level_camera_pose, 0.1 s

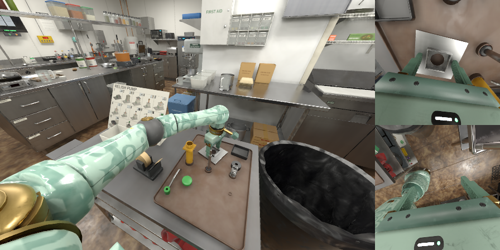R 521 199 -91, 0 100 0, 85 0 -52, 110. L 133 468 463, 1 100 0, -72 1 -70, 73. Base. Head 31 34. Camera 496, 0 56 83, 100 0 0
R630550227500600500585500448110 L533617366501600500428501430073 B500500500 E500500

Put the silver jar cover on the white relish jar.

L533617365501600500428501431049 E499500
